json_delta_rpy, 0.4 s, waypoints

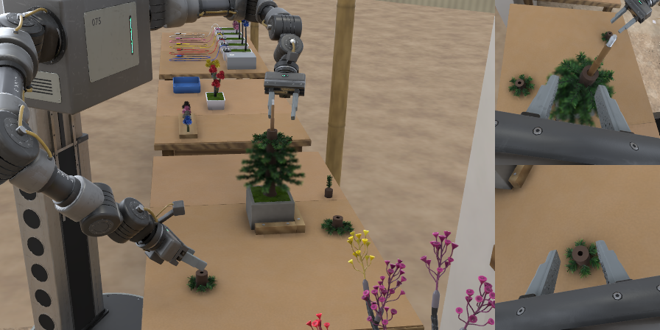R 474 -223 80, 42 61 -67, 82 -57 0, 50. L 513 211 301, 20 -72 -67, -96 -27 0, 51. Base. Camera 1038 -1239 808, -36 84 -39, 92 40 2

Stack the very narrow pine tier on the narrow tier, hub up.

{"right": {"position": {"x": 0.4, "y": -0.1, "z": -0.2}, "rotation": {"roll": 0.0, "pitch": 0.1, "yaw": 0.0}}, "left": {"position": {"x": 75.6, "y": 41.6, "z": -38.0}, "rotation": {"roll": 0.0, "pitch": 0.1, "yaw": 2.9}}, "base": {"forward": 0.1, "left": 0.0, "turn_left": 0.0}}
